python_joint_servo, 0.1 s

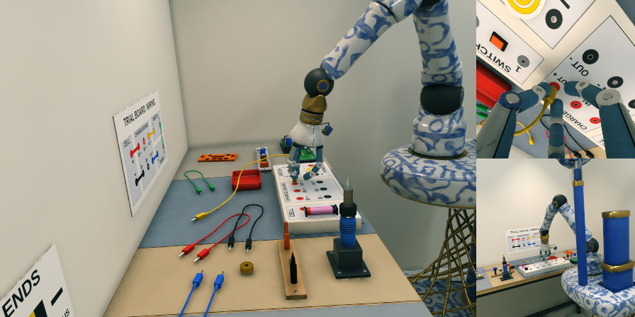R joints -52 27 -38 116 15 33 -95, 495 120 867, 22 -8 -97, -19 97 -12, 19, tips 0 -16 150, 18 11 147, -12 9 148. Torso joints 468. Base. Camera 617 1077 1234, 4 -95 -31, -100 -2 -8
arm.servo_j([-0.905, 0.463, -0.668, 2.022, 0.262, 0.570, -1.666])
arm.gripper.move(0.019)
arm.move_thumb(0.000, -0.016, 0.150)
arm.move_index(0.018, 0.011, 0.147)
arm.move_middle(-0.012, 0.009, 0.148)
torso.move(0.468)
base.move(0.000, 0.000, 0.000)

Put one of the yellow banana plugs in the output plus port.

arm.servo_j([-0.736, 0.515, -0.579, 1.850, 0.332, 0.832, -1.772])
arm.gripper.move(0.034)
arm.move_thumb(0.000, -0.025, 0.148)
arm.move_index(0.026, 0.016, 0.147)
arm.move_middle(-0.020, 0.012, 0.147)
